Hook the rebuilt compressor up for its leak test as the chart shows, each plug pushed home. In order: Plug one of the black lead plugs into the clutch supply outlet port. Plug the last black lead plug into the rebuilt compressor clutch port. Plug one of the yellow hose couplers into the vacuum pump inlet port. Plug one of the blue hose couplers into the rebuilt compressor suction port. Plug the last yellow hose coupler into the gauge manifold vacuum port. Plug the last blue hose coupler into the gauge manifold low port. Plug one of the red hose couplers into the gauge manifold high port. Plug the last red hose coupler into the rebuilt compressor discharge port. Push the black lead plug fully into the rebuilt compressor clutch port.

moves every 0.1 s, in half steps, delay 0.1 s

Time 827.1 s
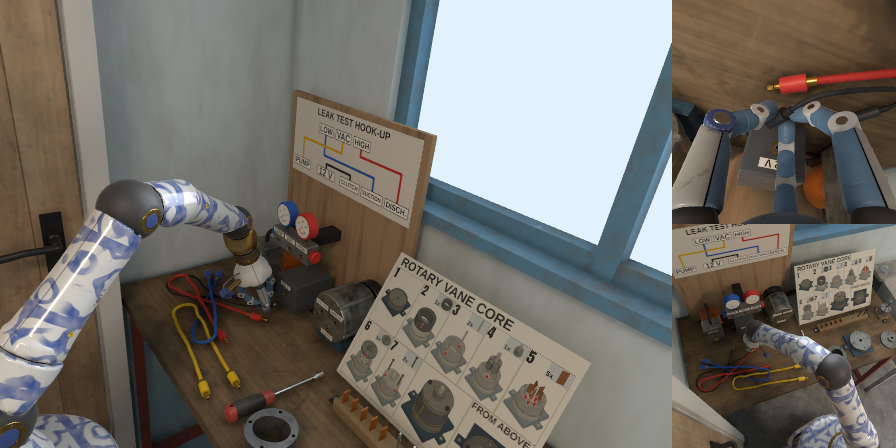C524 R475676503526595520450495586011t500484647i510508645m491508645e429584422

R515502515506464496500t500512494i490492493m509492494
R513500513504476496500t500514494i488491493m511491493
R511500513502486498500t500512494i490492494m509492494
R506500508t500511495i491492495m508492495
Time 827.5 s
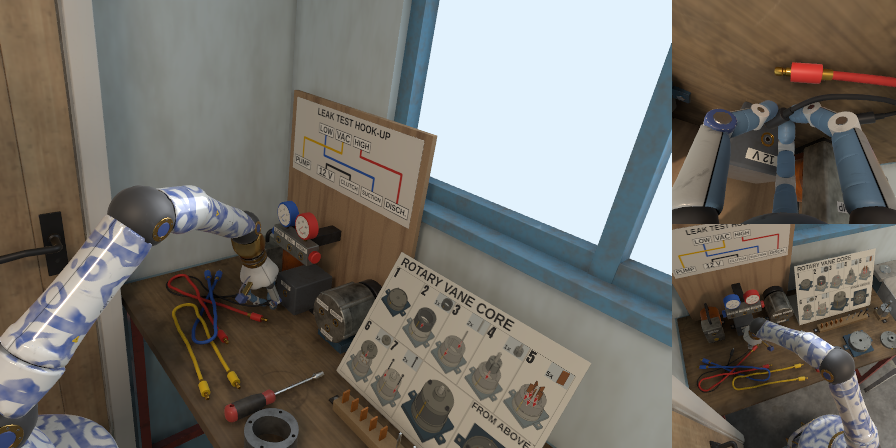C524 R477677506523593528432495573011t500484647i510508645m491508645e434586420

Ri491492494
hold
R500500498500498500500
hold
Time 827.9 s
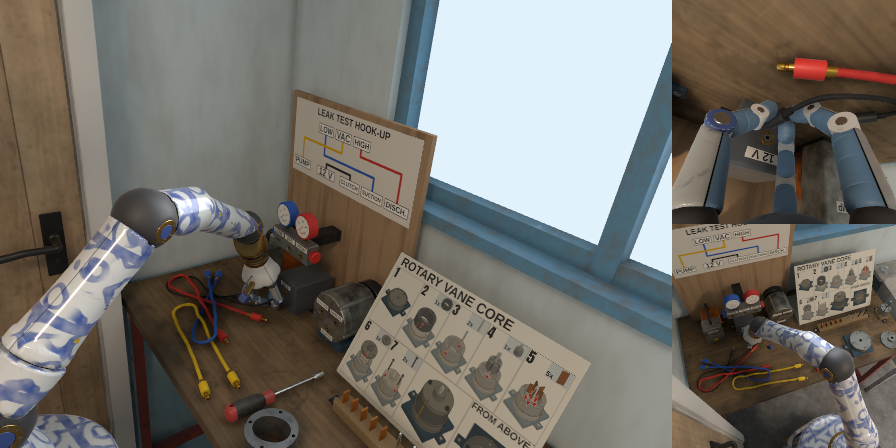C524 R478677507522593529430495571011t500484647i510508645m491508645e436586420

hold
R500496508502494500500
R501492516504488498500
R505494518502486496500
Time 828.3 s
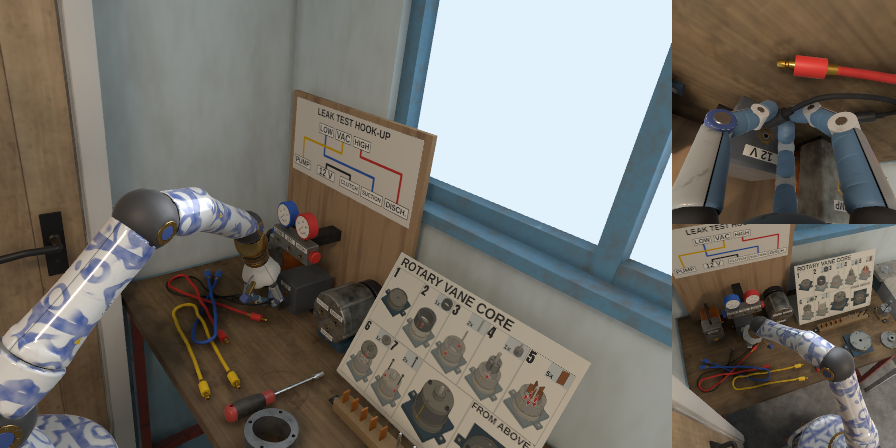C524 R478677508522593530428495569011t500484647i510508645m491508645e436587420

R507494518502490498500
R505496510502494500500
R502500502
hold
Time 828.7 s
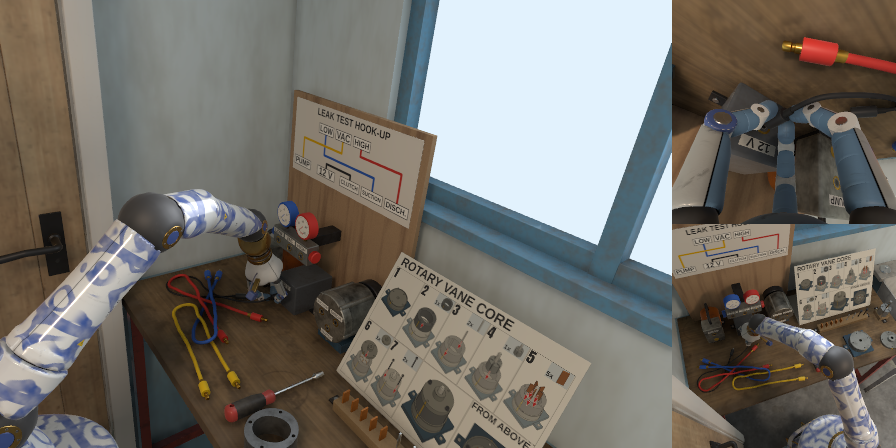C524 R479676511521592532423495563011t500484647i510508645m491508645e438588421

hold
R502498502
R506498504
R508500506
